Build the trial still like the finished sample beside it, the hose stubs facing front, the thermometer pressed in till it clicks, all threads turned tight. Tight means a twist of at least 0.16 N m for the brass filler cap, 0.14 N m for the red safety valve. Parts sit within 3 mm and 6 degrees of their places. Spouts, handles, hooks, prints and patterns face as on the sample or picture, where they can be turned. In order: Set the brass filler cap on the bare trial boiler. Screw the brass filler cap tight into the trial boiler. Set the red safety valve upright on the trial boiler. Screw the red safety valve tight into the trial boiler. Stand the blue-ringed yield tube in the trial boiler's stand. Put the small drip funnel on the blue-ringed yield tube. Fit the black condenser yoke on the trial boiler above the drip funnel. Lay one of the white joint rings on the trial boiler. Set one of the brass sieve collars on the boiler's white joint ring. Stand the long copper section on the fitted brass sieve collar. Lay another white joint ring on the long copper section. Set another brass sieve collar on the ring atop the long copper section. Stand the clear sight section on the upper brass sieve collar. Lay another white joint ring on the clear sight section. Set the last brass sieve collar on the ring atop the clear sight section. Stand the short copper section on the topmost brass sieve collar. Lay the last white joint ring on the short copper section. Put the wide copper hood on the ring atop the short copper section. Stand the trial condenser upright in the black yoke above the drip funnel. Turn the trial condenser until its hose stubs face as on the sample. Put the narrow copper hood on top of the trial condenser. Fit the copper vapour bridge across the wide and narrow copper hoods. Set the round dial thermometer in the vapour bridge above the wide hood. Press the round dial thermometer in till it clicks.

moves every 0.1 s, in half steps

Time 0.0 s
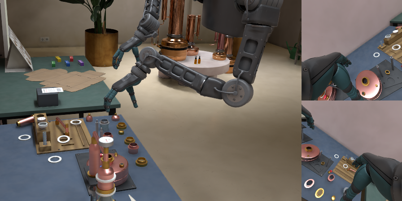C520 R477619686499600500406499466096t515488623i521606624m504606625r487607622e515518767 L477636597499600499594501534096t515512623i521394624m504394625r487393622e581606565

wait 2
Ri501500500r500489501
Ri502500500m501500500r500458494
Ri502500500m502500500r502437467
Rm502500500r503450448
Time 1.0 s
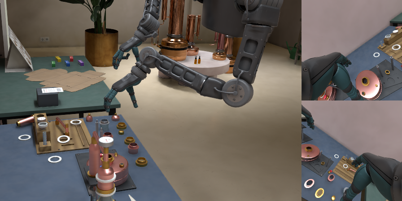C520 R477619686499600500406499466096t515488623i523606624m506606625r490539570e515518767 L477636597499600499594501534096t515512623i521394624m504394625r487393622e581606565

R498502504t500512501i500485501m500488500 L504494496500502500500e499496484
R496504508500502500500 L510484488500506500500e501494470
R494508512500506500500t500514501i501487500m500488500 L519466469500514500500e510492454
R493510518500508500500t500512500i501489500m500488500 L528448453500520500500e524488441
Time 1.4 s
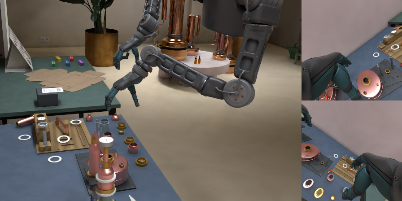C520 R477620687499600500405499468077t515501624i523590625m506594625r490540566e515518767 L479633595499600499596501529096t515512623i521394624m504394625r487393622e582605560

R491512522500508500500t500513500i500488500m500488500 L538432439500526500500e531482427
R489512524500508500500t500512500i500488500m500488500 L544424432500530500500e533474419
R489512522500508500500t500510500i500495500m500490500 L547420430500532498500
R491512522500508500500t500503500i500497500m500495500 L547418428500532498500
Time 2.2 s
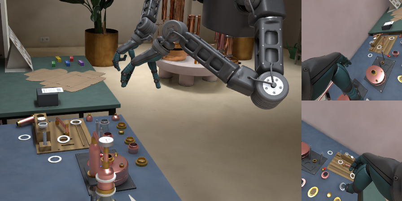C520 R472625697499600500402499479038t515521624i524573625m506574625r490540566e515516767 L497601567499600500599501485096t515512623i521394624m504394625r487393622e596589527

R493510520500508498500t500498500i500502500m500502500 L545418428500532498500e539428429
R495508516502506498500r500500502 L545418428502532498500e540434445
R496506512502504500500i500503501r500500501 L547418430502532500500e541442459
R498504504 L547418430502532500500e535450469
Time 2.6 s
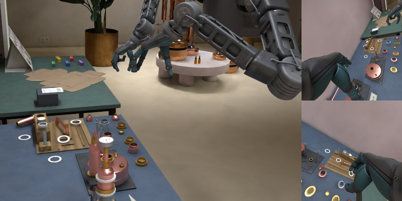C520 R471627700500600500401500483041t515519624i524575625m506575625r490540566e515516767 L507584552499600499593501463096t515512623i521394624m504394625r487393622e605576514

L546422432502530498500e525460477
L542426436500528498500e513470482
L534442449500524498500e505476486
L523462467500516498500
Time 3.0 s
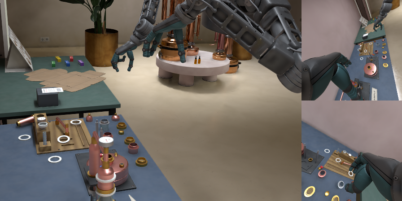C520 R471627700500600500401500483042t515519624i524575626m506576625r490540566e516516767 L516569540499600500584500445096t515512623i521394624m504394625r487393622e609569510

L511480482500508500500
hold
hold
hold
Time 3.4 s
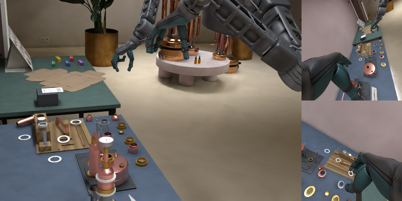C520 R471627700500600500401500483042t515519624i524575626m506576625r490540566e516516767 L517566538499600500581500442096t515512623i521394624m504394625r487393622e609568510

hold
R500502500 L500502500
R500508500e500506500 L500508500e498510500
R500518500e498516498 L500520500e498520500
R500530500e498526498 L500530500e498530498
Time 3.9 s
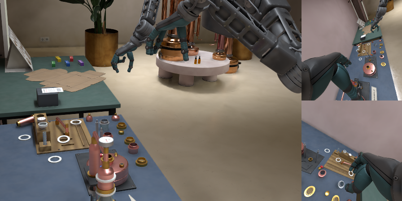C520 R471629700500600500401500483042t515519624i524575626m506576625r490540566e515518767 L517568538499600500582500442096t515512623i521394624m504394625r487393622e609570510

R500538500e500536500 L500538500e498536498
R500546500e502546500 L500546500e500546500
R500552500e502556502 L500554500e502550502
R500562500e504568506 L500560500e504554506
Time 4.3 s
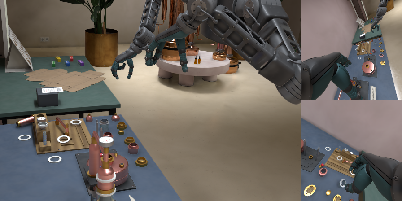C520 R471638700500600500401500483042t515519624i524575626m506576625r490540566e516527767 L517578538500600500582500442096t515512623i521394624m504394625r487393622e609579510

R500552500e502556504 L500552500e500548502
R500546500e502548500 L500546500e500546500
R498544500e500542500 L500544500e498544498
R500550500e500550500 L500548500e500548502
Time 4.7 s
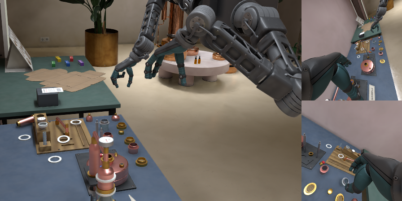C520 R471649700500600500401500483042t515519624i524575626m506576625r490540566e516539768 L517588538500600500582500442096t515512623i521394624m504394625r487393622e609589510

R500546500e500546500 L500546500e500546500
R500544500e500544500 L500546500e500546500
R500546500e500544500 L500546500e498546500
R500544500e500542500 L500542500e498544500
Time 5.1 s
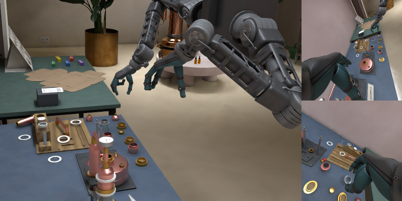C520 R471659700500600500401500483042t515519624i524575626m506576625r490540566e516548768 L517598538500600500582500442096t515512623i521394624m504394625r487393622e609599511

R500544500e500544500 L500544500e500542500
R500542498e500540500 L500542500e500542498
R500546500e500546500 L500546500e500546500
R500542500e500542500 L500542500e498544500
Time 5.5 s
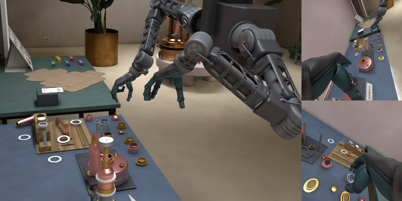C520 R471668700500600500401500483042t515519624i524575626m506576625r490540566e516557768 L517607538499600500582500442096t515512623i521394624m504394625r487393622e609608510

R500542500e500542500 L500544500e500544500
R500544500e500544500 L500544500e500544500
R500544500e500544500 L500544500e500544500
R500542500e500542500 L500542500e498542500
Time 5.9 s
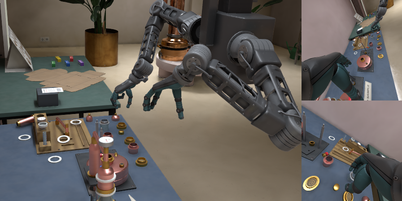C520 R471677700500600500401500483042t515519624i524575626m506576625r490540566e516566768 L517616538499600500582500442096t515512623i521394624m504394625r487393622e609617511

R500544500e500544500 L500544500e500542500
R500544500e500542500 L500544500e500542500
R500542500e500542500 L500542500e500542500
R500538500e498536498 L500538500e498540498
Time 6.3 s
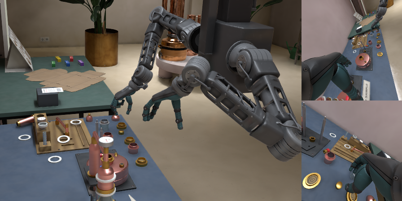C520 R471686700500600500401500483042t515519624i524575626m506576625r490540566e516575768 L517625538500600500582500442096t515512623i521394624m504394625r487393622e609626511

R500532500e496526496 L500532500e494538496
R500522500e496516494 L500522500e494528496
R500510498 L500510500
R500504500
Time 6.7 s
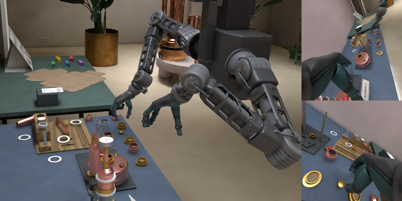C520 R471690700500600500401500483042t515519624i524575626m506576625r490540566e515579767 L517629538499600500582500442096t515512623i521394624m504394625r487393622e609631510

hold
hold
L500502500
hold
R500508500500502500500
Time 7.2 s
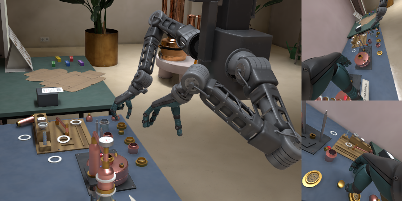C520 R471690700500600500401500483042t515519624i524575626m506576625r490540566e515579767 L517630538499600500582500442096t515512623i521394624m504394625r487393622e609631510

R500520500500506500500
R498540498500514500500
R498558500500522500500
R500562502500524500500
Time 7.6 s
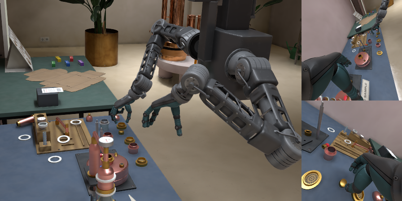C520 R470698700500600500400500493042t515519624i524575626m506576625r490540566e521595771 L517630538499600500582500442096t515512623i521394624m504394625r487393622e609631510

R500548500500516500500
R498526500500508502500
R496510500
R498502502500502500500
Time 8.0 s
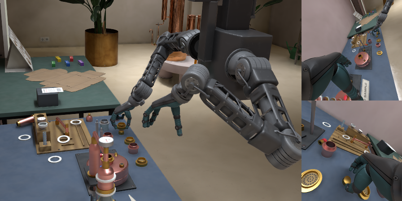C520 R470704700500600500400500500042t515519624i524575626m506576625r490540566e528608771 L517630538499600500582500442096t515512623i521394624m504394625r487393622e609631510

hold
R500500500500500500500
hold
hold
R500504500
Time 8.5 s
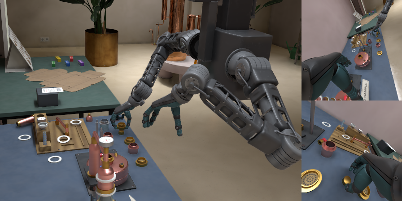C520 R470704700500600500400500501042t515519624i524575626m506576625r490540566e528608771 L517630538499600500582500442096t515512623i521394624m504394625r487393622e609631510

R500510502
R502520502
R502530502t500502500i500498499
R502532500t500503500m500499500
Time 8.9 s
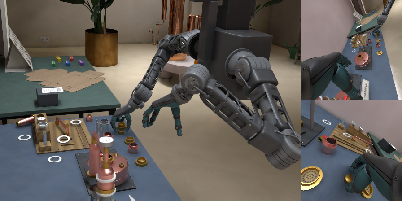C520 R471709701500600500400500501040t515520624i524574625m506576625r490540566e530612771 L517630538499600500582500442096t515512623i521394624m504394625r487393622e609631510

R500524500t500509499i500496499m500497499r500501498
R500514500t500503500i500499500m500499500r500501500
Rt500508499i500496500m500496500r500500498
R500502500t500496501i500501501m500499501r500499501
Rt500502501i500497501m500496501
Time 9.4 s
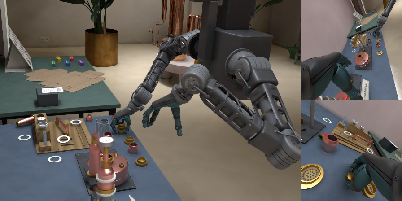C520 R471712701500600500400500501030t515526624i523570625m506572625r490540565e532616770 L517630538499600500582500442096t515512623i521394624m504394625r487393622e609631510

Rt500502501i500497501m500496501
Rt500504500i500495500m500495500
Rt500506500i500494500m500494500
Rt500506500i500494500m500494500
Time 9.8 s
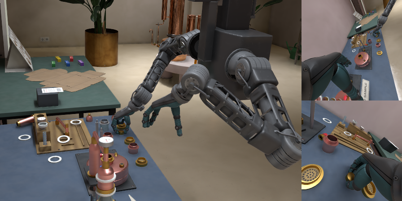C520 R471711701500600500400500501025t515527625i524566626m506567626r490540566e532616770 L517630538499600500582500442096t515512623i521394624m504394625r487393622e609631510

Rt500501500i500499500m500495500
Rt500506498i500497499m500498499
Rt501513496i499494498m500496498r500501498
Rt502520494i499491497m500494497r500500497
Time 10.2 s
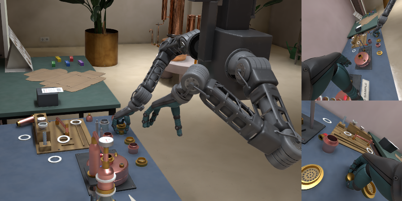C520 R471711701500600500400500501022t515527625i524565626m506565626r490540565e532616770 L517630538499600500582500442096t515512623i521394624m504394625r487393622e609631510

Rt502520494i499491497m500492497r500500497
Ri499490497r500500497
Rt501518495r500500497
Rr500500497
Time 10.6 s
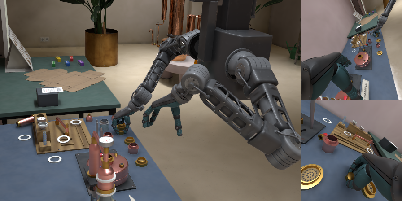C520 R470711701500600500400500501021t515529624i525564625m506564625r490540561e532616770 L517630538499600500582500442096t515512623i521394624m504394625r487393622e609631510

hold
R500500500r500501497
R500494500
R500486500
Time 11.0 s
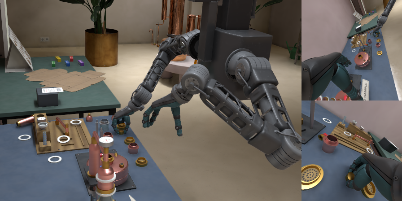C520 R471711701500600500400500501021t515529624i525564625m506564625r490541558e531615770 L517630538499600500582500442096t515512623i521394624m504394625r487393622e609631510

R500474500t502518495r500501498
R500468500
R500470500
R500478500r500501499
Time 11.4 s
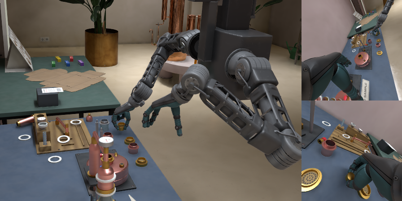C520 R471705701500600500400500501021t515529624i525564625m506564625r490542556e529609771 L517630538499600500582500442096t515512623i521394624m504394625r487393622e609631510

hold
hold
hold
R500496488500498500500
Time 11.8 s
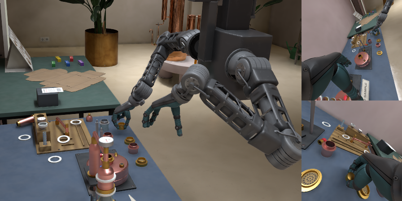C520 R471704701500600500400500501021t515529624i525564625m506564625r490543555e528608771 L517630538499600500582500442096t515512623i521394624m504394625r487393622e609631510

R501492472500494500500
R504484446500488502500
R505478422500484502500
R507470404500480500500
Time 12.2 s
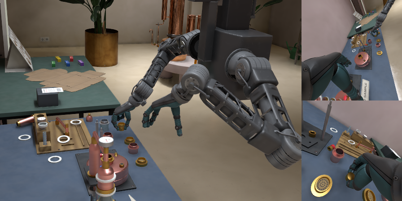C520 R471701689499600500400499492021t515529624i525564625m506564625r490543555e530617769 L517630538500600500582500442096t515512623i521394624m504394625r487393622e609631510

R506468394500478500500
R506466390500474500500
R508466390500474500500
R508466390498472500500
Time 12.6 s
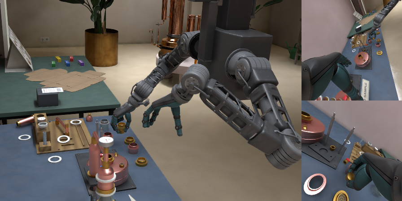C520 R473694666499600501403500475021t515529624i525564625m506564625r490543555e529635760 L517630538500600499582500442096t515512623i521394624m504394625r487393622e609631510

R508468390498470502500t503518494i497490497m500492496
R508470390500466502500
R510472390500464500500
R512474389500464500500e453540424
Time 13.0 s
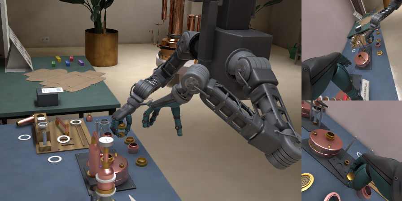C520 R475688643499600500412499452021t516529624i523565625m506564625r490543555e523648745 L517630538500600499582500442096t515512623i521394624m504394625r487393622e609631510

R512476389498464500500
R514478391498464500500
R516480389498464500500
R516484387500466500500
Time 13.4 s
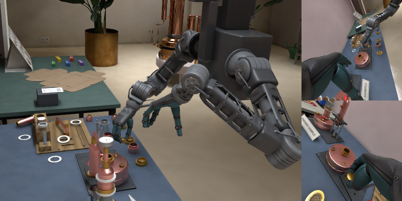C520 R478684621499600500427499432021t516529624i523565625m506564625r490543555e514654728 L517630538500600499582500442096t515512623i521394624m504394625r487393622e609631510

R512488387500468502500
R510492388500470500500
R508496390500474500500
R504502396498478500500
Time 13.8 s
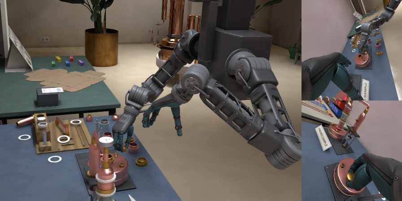C520 R480683598498600500442499418021t516529624i523565625m506564625r490543555e507656707 L517630538500600499582500442096t515512623i521394624m504394625r487393622e609631510

R501506408498482500500t500518495m500493498
R498508434498488500500
R496506458500492502500
R497504482
